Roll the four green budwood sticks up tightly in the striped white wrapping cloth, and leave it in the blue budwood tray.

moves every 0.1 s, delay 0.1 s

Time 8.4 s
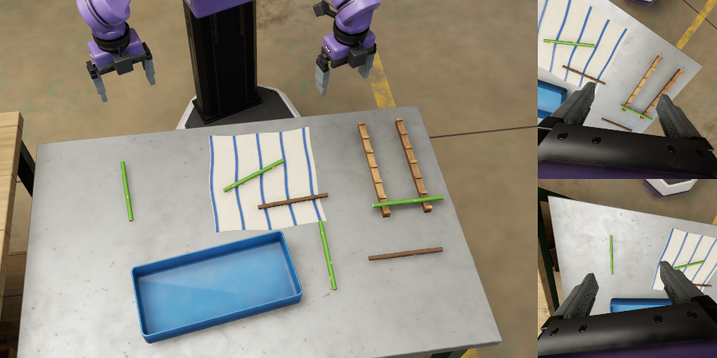C557 R421736461500600500588500547094e449670540 L535740471500600500588500547094e540709552

hold
B504500495
B514500483
B527499465
R499502496 L499502496 B539498450
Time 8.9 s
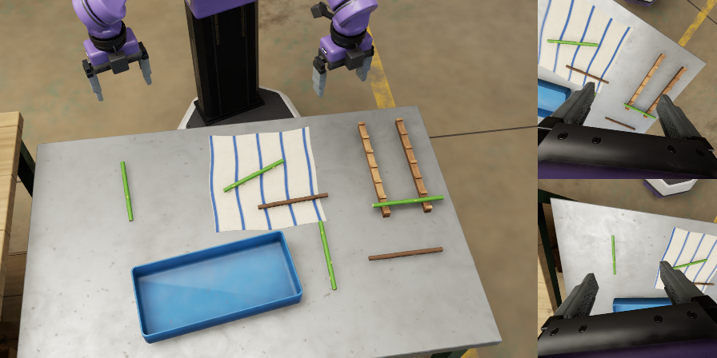C557 R419735461500600499590500544094e448670538 L533739467500600499590500544094e541709548

L498503495 B548497439
B554497434
R498500500 B555497432
B551497436
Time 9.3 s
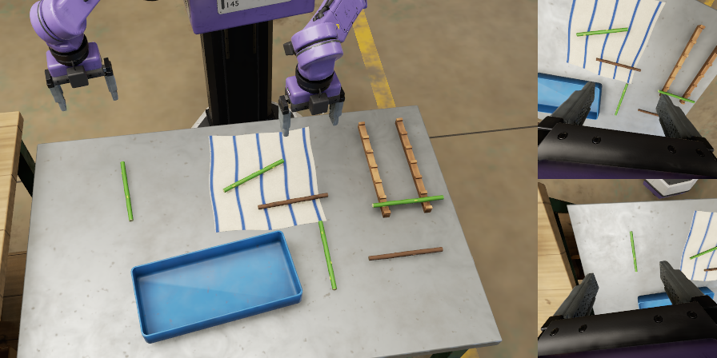C557 R401736452500600500596500527094e445670525 L514740437500600500596500527094e537709519

B544498444
B534498458
R501499502 B521499473
hold
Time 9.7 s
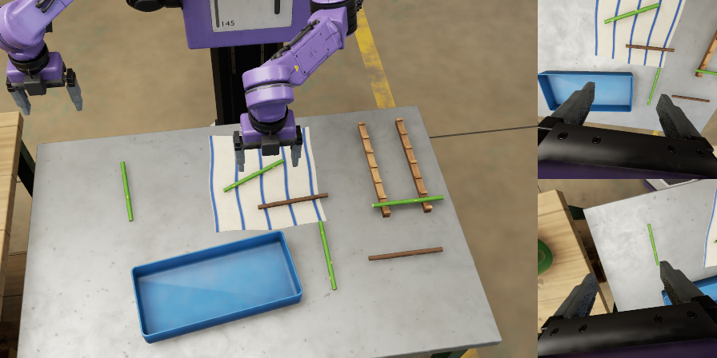C557 R384737448500600500599500512094e439670513 L494740416500600501599500512094e529709492

R503498503 L503497503
hold
hold
R500501498
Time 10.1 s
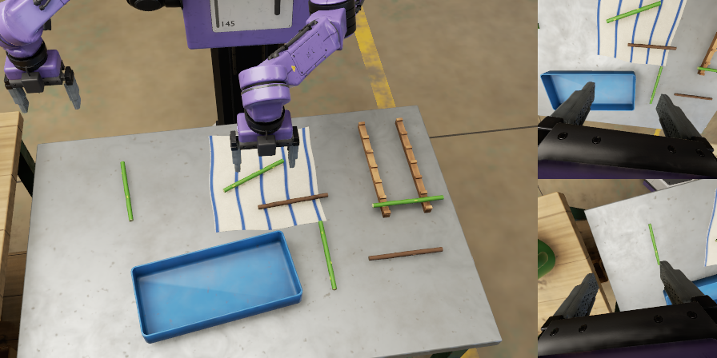C557 R385736449500600500599500511094e438670511 L495739416500600500599500512094e528709489

hold
L500500501
hold
hold
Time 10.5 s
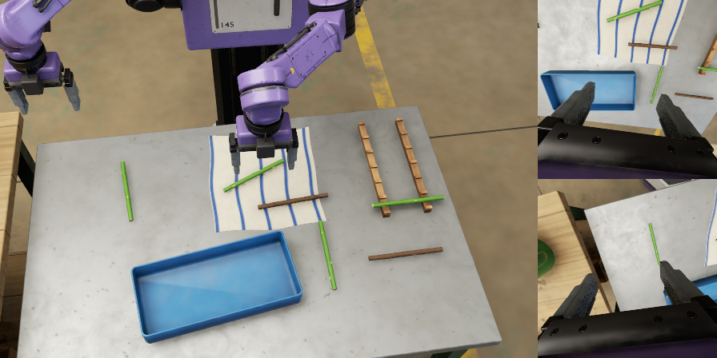C557 R385736448500600500599500511094e438670511 L494740416500600500599500512094e528709489

hold
hold
hold
hold
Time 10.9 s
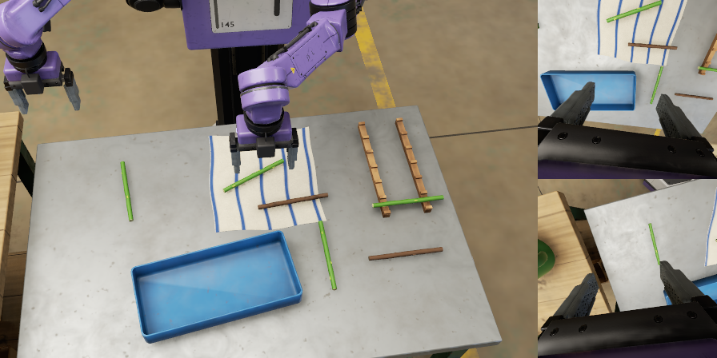C557 R384736448500600500599500511094e439670511 L494740416500600500599500512094e528709489

R503505500500499500460 L502504502500504500460
R507513498500499500460 L504510504500509500460
R514526496500498500460 L508520507500517500460
R520537494500497500484 L511529511500525500487
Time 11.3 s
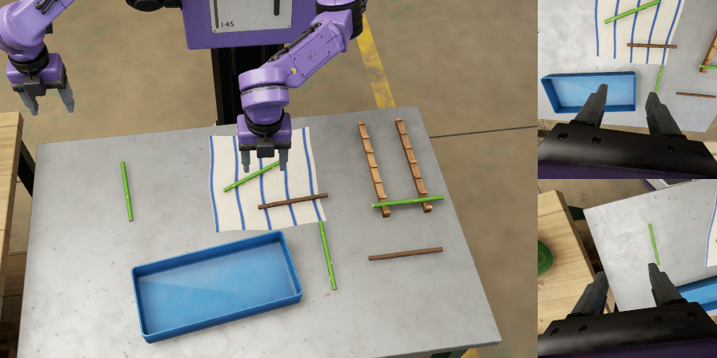C557 R385738448500600500599500512054e439670511 L495741417500600500600500506054e531709488

R526549492500496500500 L515538515500533500500e556513493
R530557491500495500500e501504493 L517544518500539500500e555522494
R532563490500495500500e496503492 L518548519501542500500e552529495
R533565490500494500500e491503489 L518549520501544500500e546532498
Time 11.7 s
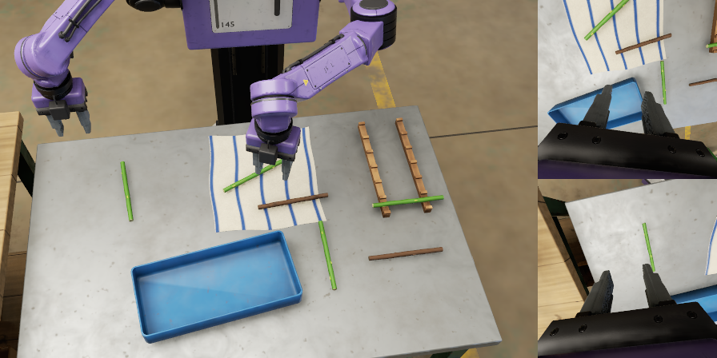C557 R394755445500600500599500517046e442672509 L499754421500600500595499469046e549712486

R533565490499494500500e493507484 L518550520501544500500e542535500
R533565491499494500500e494511479 L518550520500544500500e538537502
R530564491499495500500e490513476 L518550519500543500500e534539504
R525563493499496500500 L518550519500542500500e531540506
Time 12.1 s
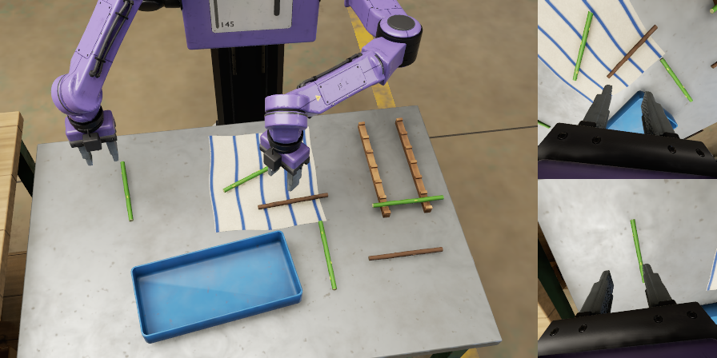C557 R405776442500600500597500523046e440674504 L505770428500600499569499427046e563723486

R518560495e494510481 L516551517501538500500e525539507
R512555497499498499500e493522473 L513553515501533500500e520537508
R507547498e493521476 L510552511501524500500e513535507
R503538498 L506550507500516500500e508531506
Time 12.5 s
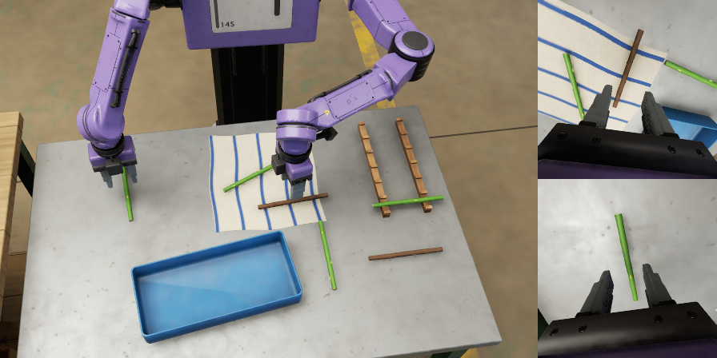C557 R411796441500600500596500526046e437680495 L510787433500600500532500405046e573736488

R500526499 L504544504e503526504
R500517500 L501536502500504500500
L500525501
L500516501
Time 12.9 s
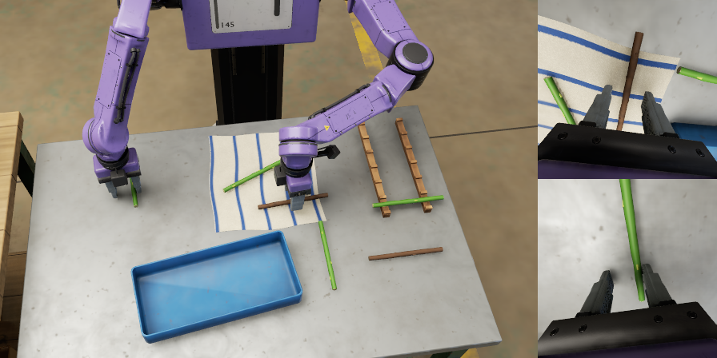C557 R411804440500600500596500527046e435685489 L511801435500600500522500403046e574745490

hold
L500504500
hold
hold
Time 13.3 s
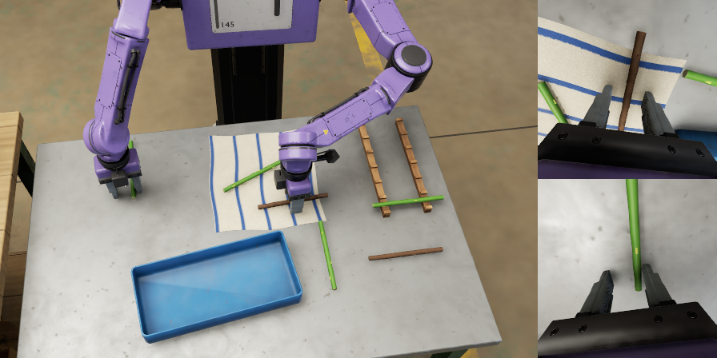C557 R411805440500600500596500527046e435685489 L511805435500600500522500402046e574747490

hold
R500494501 L500500500500500500460
R500487501 L500499500500500500460
R500476502 L500499500500500500471
R500468504
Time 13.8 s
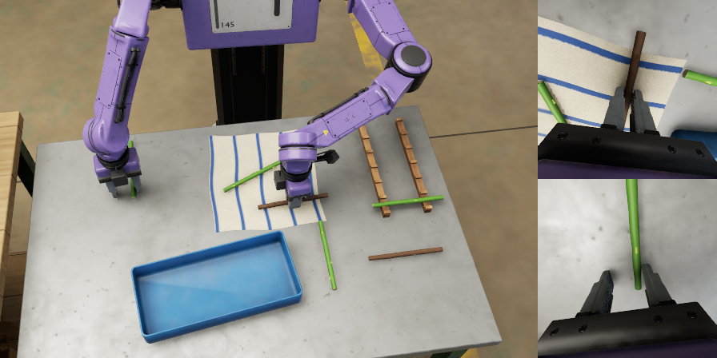C557 R411803440500600499596500527046e435684490 L511805435500600500522500402012e574747490

R501464512501502501500 L500496501
R502466522501503501500 L500491501
R503479531501505500500 L501481500
R503496536500506500500 L503471499e502488499
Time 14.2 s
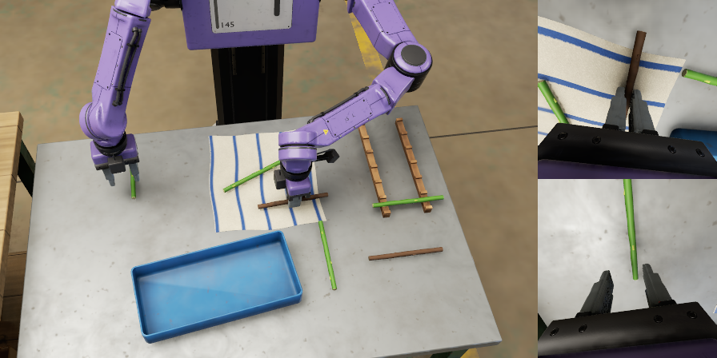C557 R411793443500600500597500525046e438678497 L511804435500600500522500402012e574746490

R503515533 L510464496
R502528526500504500500 L519463491
R501534515e495510485 L534470484
R501533507 L548478477
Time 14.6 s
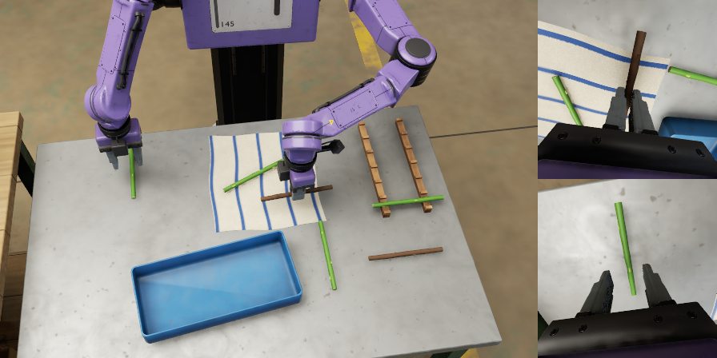C557 R412794454500600499598500520046e438675501 L514793434500600500522500402012e576741490

R500526503 L561487471e517498509
R501517501 L568494468e515501508
L573498467e513504508
R500504500 L573501467e509503506
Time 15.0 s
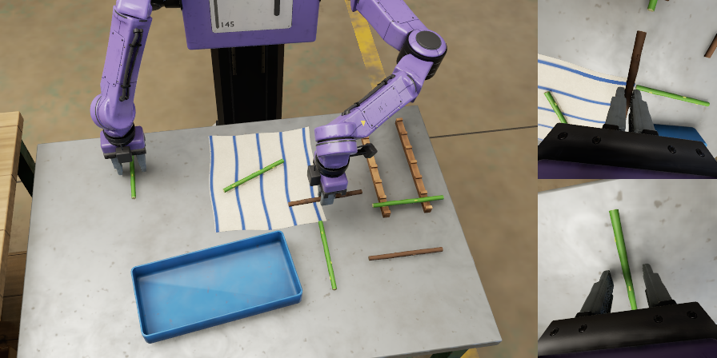C557 R412804456500600500598500519046e436679496 L532788425500600501522501402012e581739493

L568505469e504503503
L560513473e499505500
L547523478e496509499
L534531484e495513500
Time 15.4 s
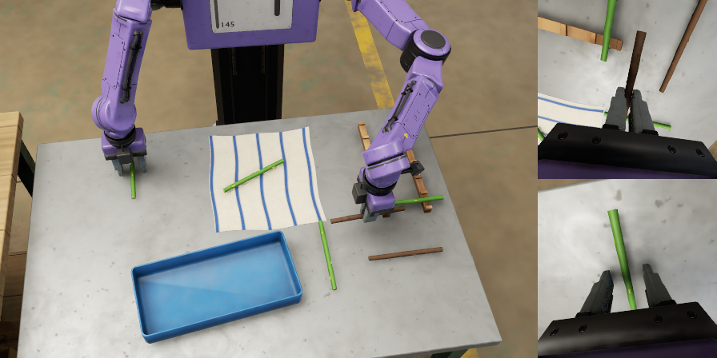C557 R412805456500600500598500519046e436679495 L554789416499600501522501402012e583740494

L519535491
L509534496
L502527498
L500519499
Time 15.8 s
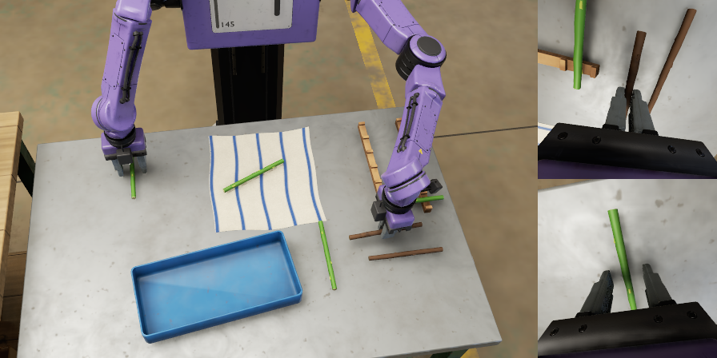C557 R412805456500600500598500519046e436679495 L563799412500600501522501402012e581744494

L499510500
hold
hold
hold
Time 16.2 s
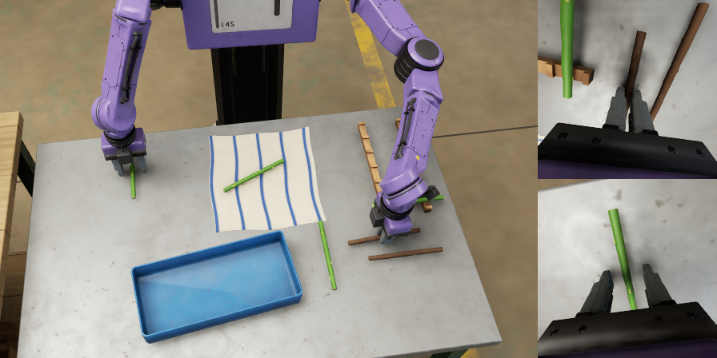C557 R412805456500600500598500519046e436679495 L563804412500600500522500402012e581746494

hold
R500500500500500500460 L500500500500500500510
R500500500500500500460 L500500500500500500507
R500499500500500500460
hold
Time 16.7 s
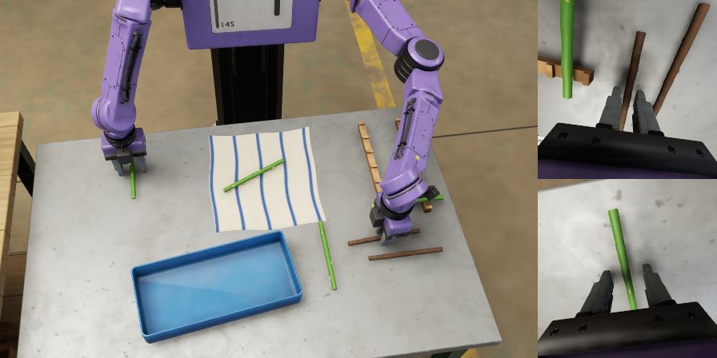C557 R412805456500600500598500519046e436679495 L563804412500600500522500402018e581746494

hold
R500500500500500500483
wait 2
L500497500
L500493500
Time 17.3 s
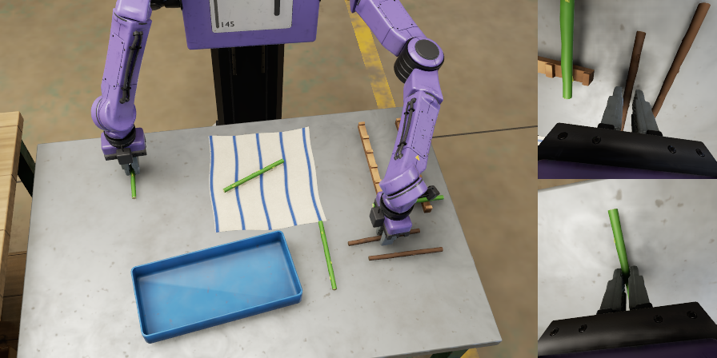C557 R412805456500600500598500519012e436679495 L563804412500600500522500402019e581746494

R500498500 L500484500
R500496501 L501475501
R500489501 L504468505e509489504
R500479501 L509466512500501500500e517489509
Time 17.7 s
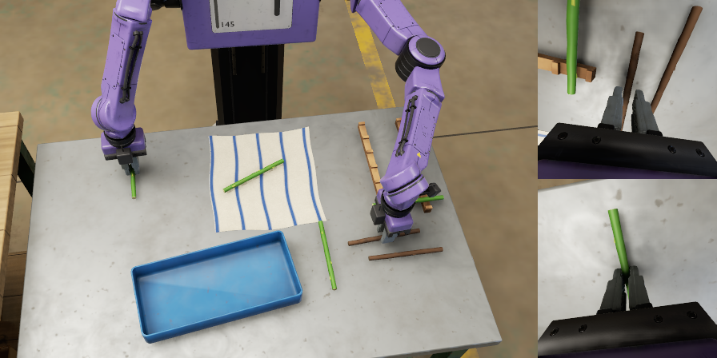C557 R412804456500600500598500519012e436679495 L563800412500600500522500402019e581744494

R504469499500498500500 L516471523500502500500e528492517
R511463497500495500500 L525482534500503500500e539497529
R522464492501489500500e509486526 L531493542500504500500
R535470487501482500500e502487521 L533502544501504500500
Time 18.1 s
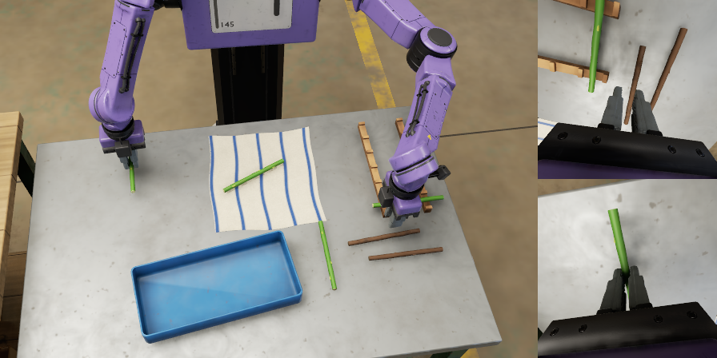C557 R413796455500600499598500520012e439675502 L567791417500600499520499402019e589741499

R548479481500475500500e499492513 L529506540501504500500
R559489476500469500500e497497503 L522506531
R567496473500465499500e501503495 L515505521501502500500
R572499472500463499500e499507487
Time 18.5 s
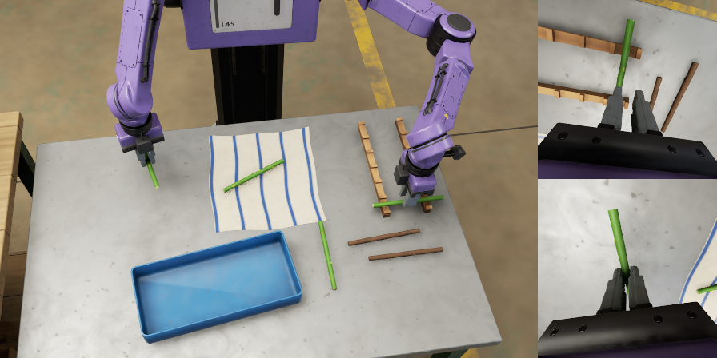C557 R427788451499600500590501544012e440672507 L577791431500600499516499401019e601742511

R574499472500463499500e503511484
R574499472500463499500e503514480
R574500472500463499500e504518477
R574500472499462499500
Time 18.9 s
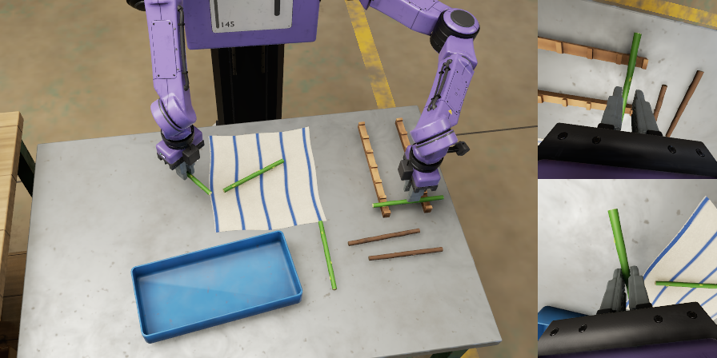C557 R451787442499600501564500577012e441675502 L579792433500600500515500401019e603742514

R574500472499462499500e508527472
R573500472499462499500e511531471
R569504473500465499500e510536469
R561510476499469499500e511541468
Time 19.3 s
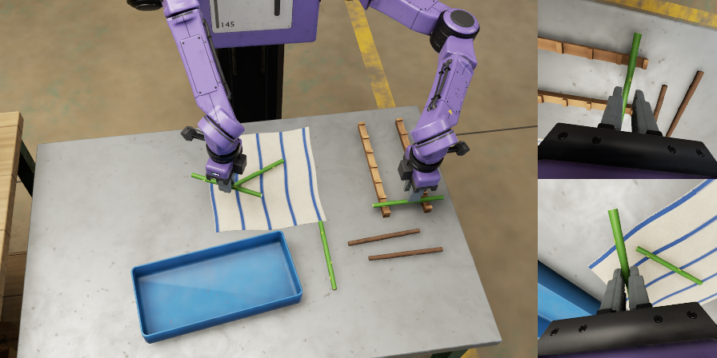C557 R475787433499600500526500597012e444684494 L579792433500600500515500401019e603742514

R550519480499475499500e510542472
R536528486499481499500e507540476
R523534491499488499500e507536480
R511536495
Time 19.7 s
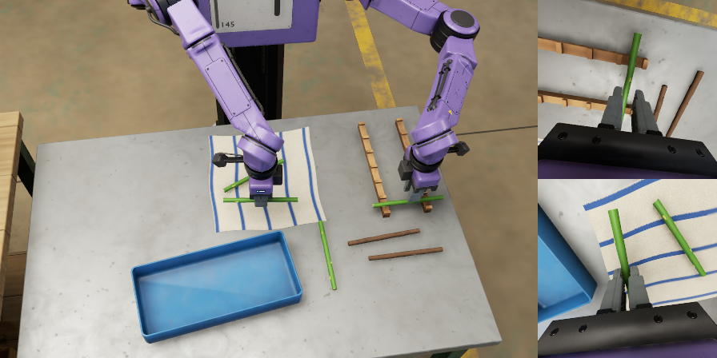C557 R493792426500600500495500600012e448697484 L579792433500600500515500401019e603742514

R504531498
R501523500500499500500
R500514501
hold
